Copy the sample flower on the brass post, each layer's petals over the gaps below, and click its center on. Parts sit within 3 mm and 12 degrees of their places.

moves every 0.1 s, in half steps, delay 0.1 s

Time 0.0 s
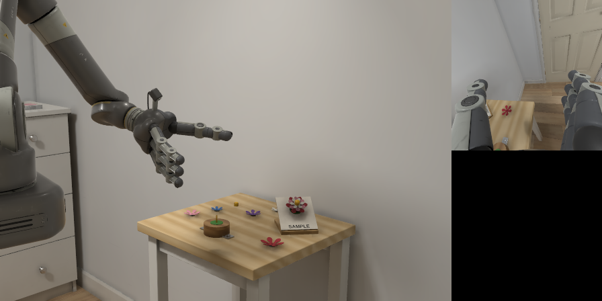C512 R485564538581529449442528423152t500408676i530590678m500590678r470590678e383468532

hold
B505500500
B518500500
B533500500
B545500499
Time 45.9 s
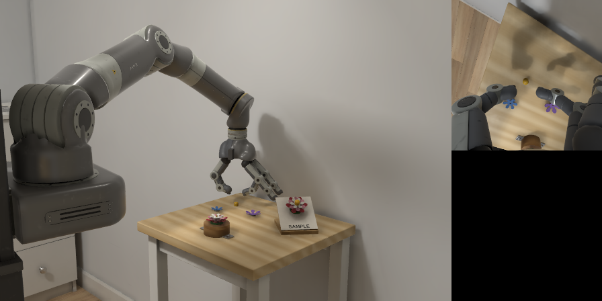C512 R511620640500600500593500463034t500470658i530625657m500527660r470624657e454510570

hold
hold
hold
hold
R500514500t500506500m500495500
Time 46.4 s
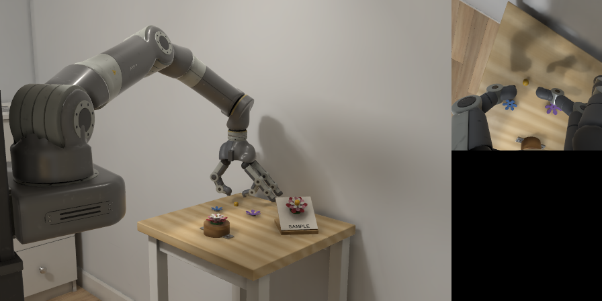C512 R511621640500600500593500463034t500470658i530625657m500527660r470624657e454510570

R498528499
R500532500m500495500
R500526500t500503500m500496500
R500514500t500502500
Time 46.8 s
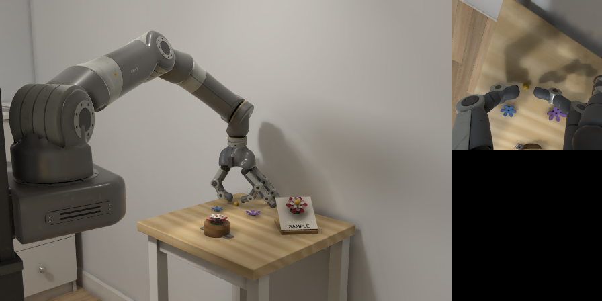C512 R511627640500600500593500463023t500475658i530625657m500521660r470624657e454514571

Rt500499500m500499500
Rt500504497i500497503m500490495r500498502
Rt500502500i500500501m500499500r500500499
Rt500503499i500495505m500496499r500497503
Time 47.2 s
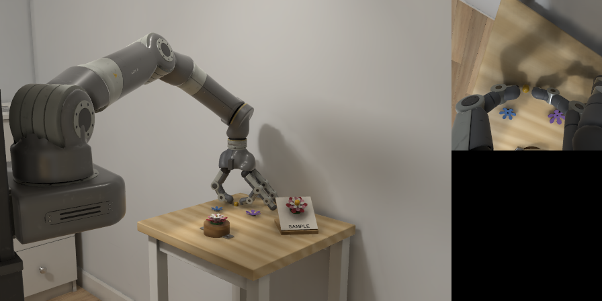C512 R511627640500600500593500463015t500477657i530624658m500516658r470624658e454514571

Rt500504501i500501499m500498502r500501499
hold
Rt500504500m500497501
Rt500505500m500496501
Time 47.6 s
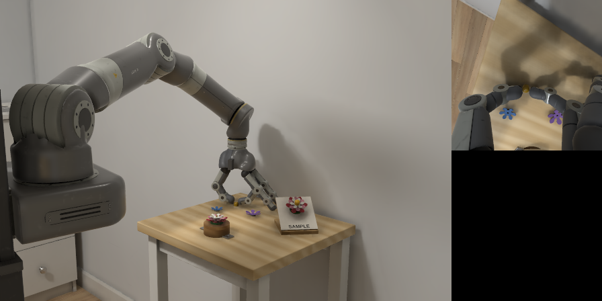C512 R511627640500600500593500463010t500481658i530624657m500514660r470624657e454514571

Rm500496500
Rt500504500m500495500
Rt500500499m500498498r500499500
Rt500502498i500497503m500495497r500497502
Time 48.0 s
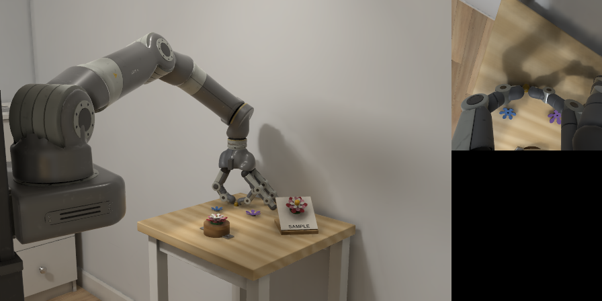C512 R511627640500600500593500463006t500483658i530625657m500512661r470624658e454514571

Rt500503497i500493506m500492495r500493506
Rt500504497i500493506r500492506
Rt500505498i500492506m500492496r500492506
Ri500492506r500492506
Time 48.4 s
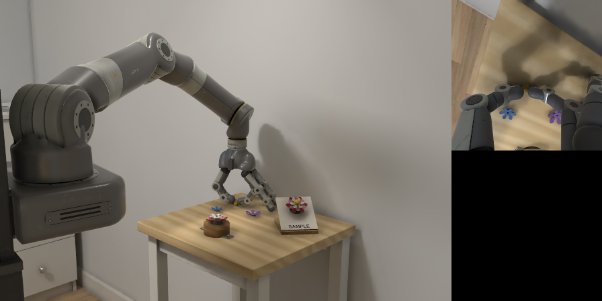C512 R511627640500600500593500463006t500482658i530618663m500512660r470616664e454514571

R500496500i500492506r500492505
R500492500t500505497i500492505r500492505
R498482499i500492505r500492505
R499470495i500492505r500492505
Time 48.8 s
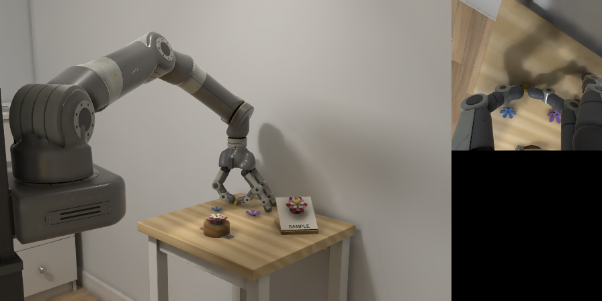C512 R511625640500600500593500463006t500483658i530608670m500512660r470607669e454513571

R497452486i500492505r500492504
R494440471i500493504r500492504
R486438445500502500500i500496502r500493504
R480448420499504502500
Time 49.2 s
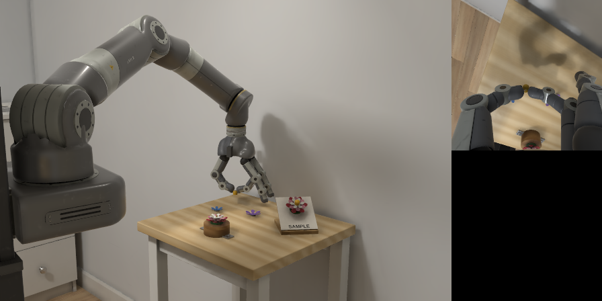C512 R509613633500600501593500462006t500483658i530600675m500512660r470598674e449499568

R475460406499504502500i500498500r500497502
R475472401497504501500
R474482400497506501500i500497501
R473490397i500497501r500499500
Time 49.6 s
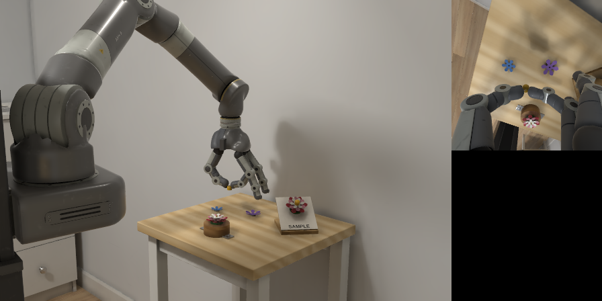C512 R503607612500600501591500459006t500483658i530597675m500512660r470595676e442480559

R474498396498504499500
R475502398498506499500
R476510408
R478518419499504502500
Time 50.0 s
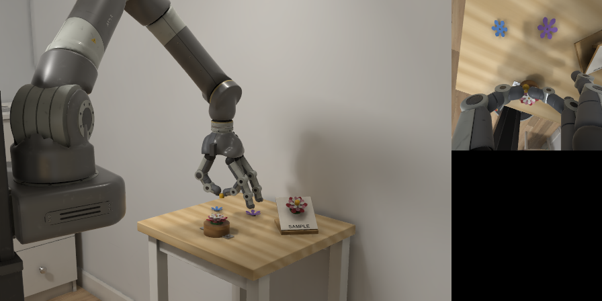C512 R498607590501600501590500456006t500483658i530595676m500512660r470594676e439469549

R487522443
R492524467
R496520488
R499514497
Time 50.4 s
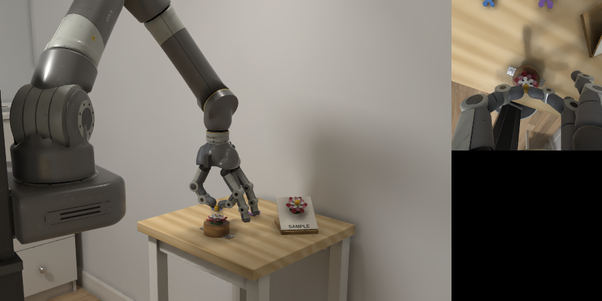C512 R495612581500600501589500455006t500483658i530595676m500512660r470594676e440468548

R503506499
R501502498
hold
hold
hold
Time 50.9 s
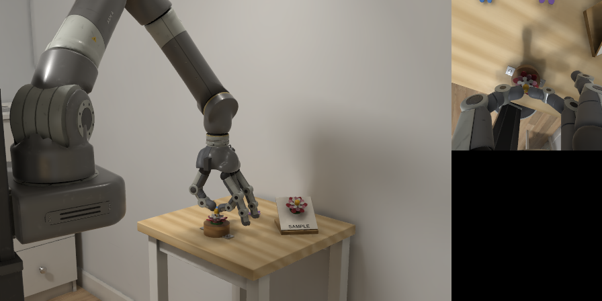C512 R495613581500600500589500455006t500483658i530595676m500512660r470594676e440468548

R500502500
R500506500
R500508500
R500508500498500499500
R500508500
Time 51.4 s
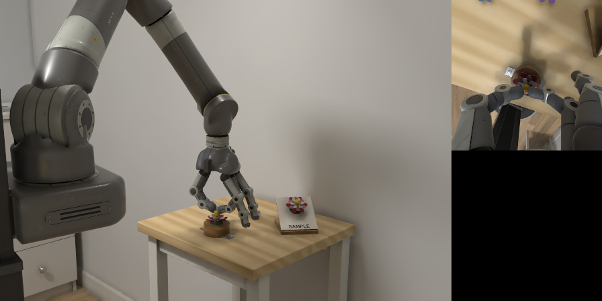C512 R495614581500600500589500455006t500483658i530595676m500512660r470594676e440469549

R500506500500500500500
R500504500
hold
hold
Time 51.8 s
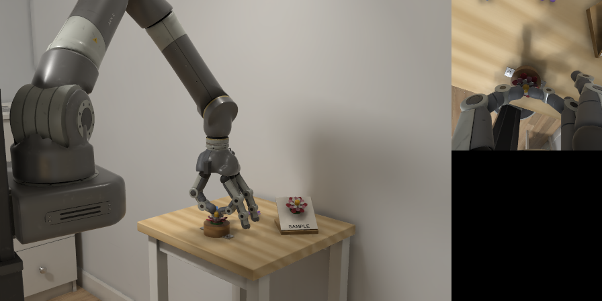C512 R495615581500600500589500454006t500483658i530595676m500512660r470594676e441470550

R500500500t500503498m500496498
R501498498t500500501m500499500
Rt500498500m500502500
R500494500t500497500m500503500
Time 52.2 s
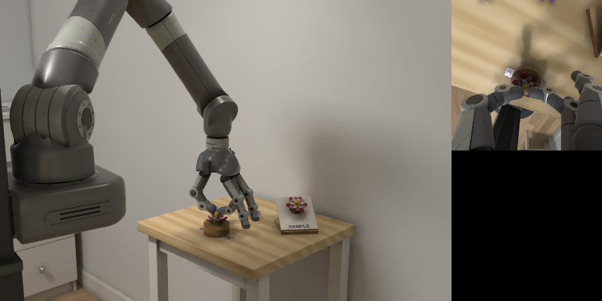C512 R495615581500600500589500455007t500482658i530595676m500512661r470594676e441470550

R500484500t500495500i500502499m500506500r500502499
R498476499i500514493m500506500r500515492
R501478498t500498500i500520489r500517491
R505486499r500517490
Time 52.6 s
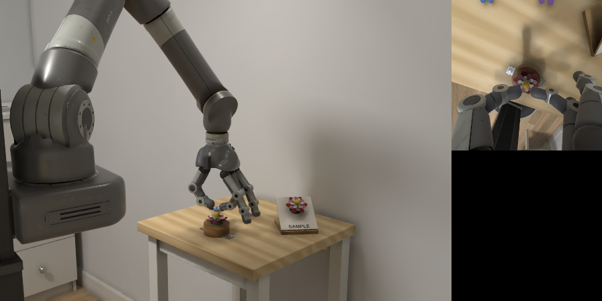C512 R495611581500600500589500454017t500478658i530606671m500518660r470605671e439467548

R510494495i500515489r500515490
R515498490i500512491r500513490
R517502491r500510492
R513506494i500505496r500506495
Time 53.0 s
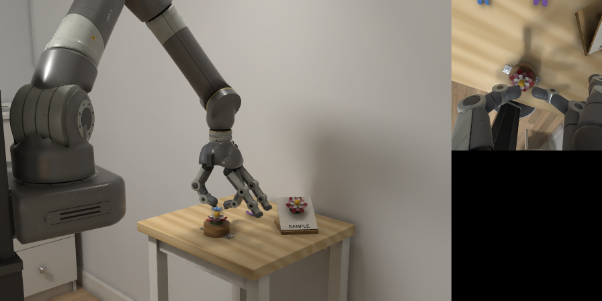C512 R499611579500600500589500455018t500478658i530624658m500519661r470622659e441467547

R507514497
R501518498i500501499
R500524500
R500528500i500503497
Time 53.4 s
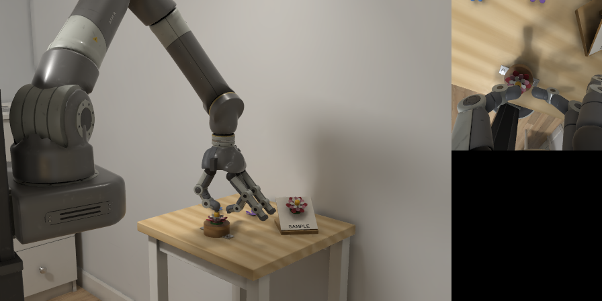C512 R499614579500600500589500455018t500479657i530623659m500519661r470625657e443470549

R500528500
R501530498
Ri500503497
Rt500497506
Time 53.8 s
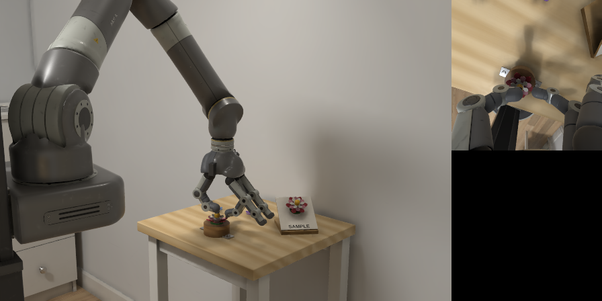C512 R498616579499600501589501455015t500481652i530622659m500519661r470624657e444470549

Rt500496508
R508518495t500495509
R508502495t500494510
R505484496t500494510
R501476498t500494509
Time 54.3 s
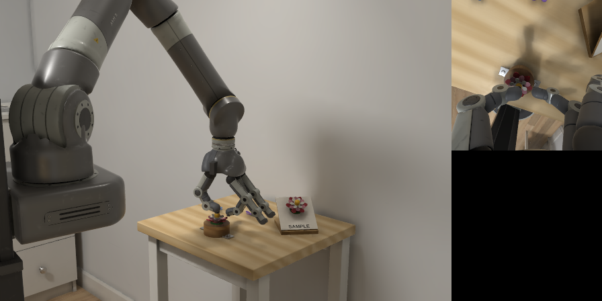C512 R499614579500600501589501454019t500477659i530622659m500519661r470624657e443469548

R500474500
R500478500t500502498
R497490501t500504495
R487498506
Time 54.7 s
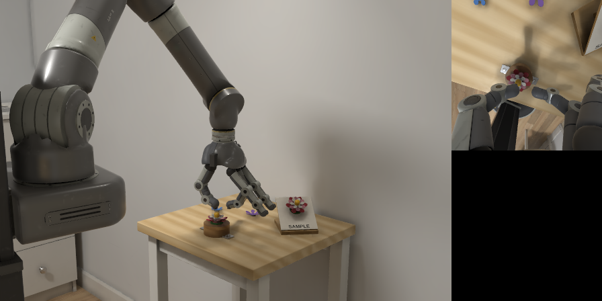C512 R499610579500600500589500454020t500476661i530622659m500519661r470624657e441467547

R480502509t500502497
R483504509
R489508507
R493516503
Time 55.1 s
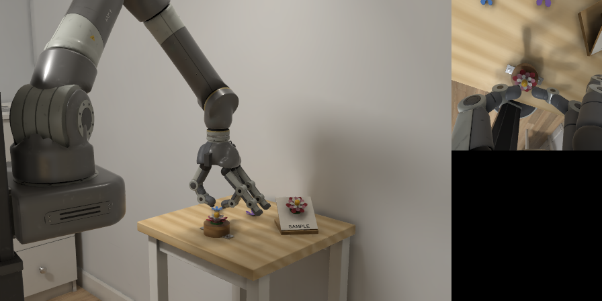C512 R495611581500600500589500455018t500478658i530622659m500519661r470624657e439467547

R497522501
R501522498
R503518499
R500510500
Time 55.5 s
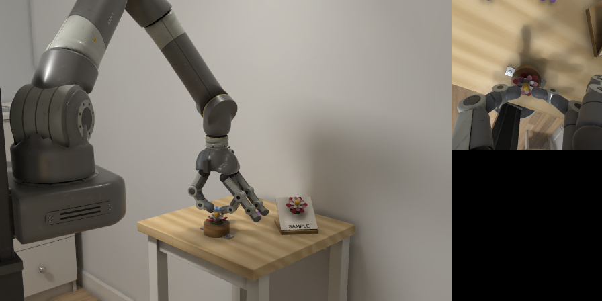C512 R495615581500600500589500455018t500478658i530622659m500519661r470624657e441470550

R500504500
hold
hold
Rt500504500i500503497m500495500
hold
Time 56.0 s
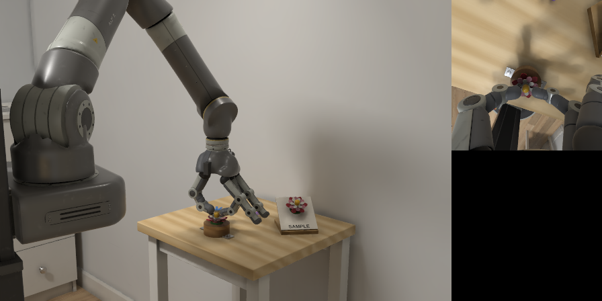C512 R495616581500600500589500455017t500479658i530622659m500519661r470624657e441470550

Rt500505500m500494500
Rt500504500i500503497m500494500
Rt500504500m500494500
Rt500499500m500494500
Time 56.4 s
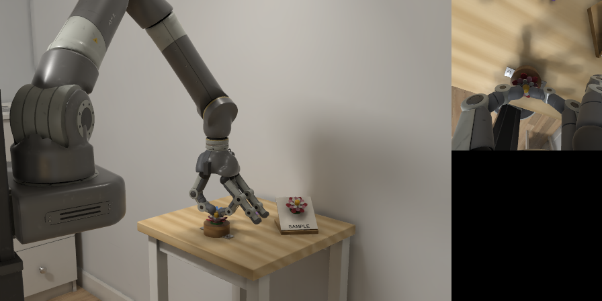C512 R495616581500600500589500455006t500483659i530621660m500512661r470624657e441470550

Rt500501498i500503497m500497497r500499501
Rt500502497i500499500m500495496r500494505
Rt500504497i500496503r500493506
Rt500505498i500495504m500495497r500493506
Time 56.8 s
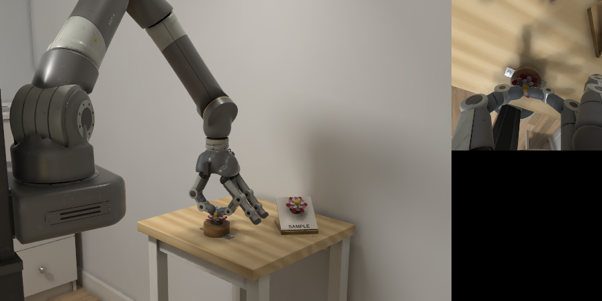C512 R495616581500600500589500455007t500482658i530615665m500512660r470619662e441470550

Ri500497503r500492506
Ri500498501r500492506
Rt500504498r500492506
Ri500497502m500494497r500492505
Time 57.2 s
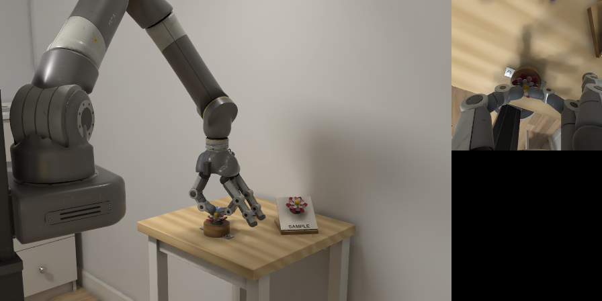C512 R495616581500600500589500455006t500483658i530611668m500512660r470612668e441470550

R500498500i500494504r500495503
R500496500
R500496500i500496502r500497502
R500496500
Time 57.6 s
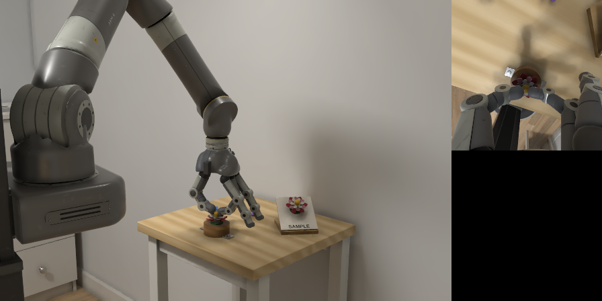C512 R495615581500600500589500455006t500483658i530605671m500512660r470606671e441470550

Ri500498501r500497502
Ri500497502r500499500
hold
hold
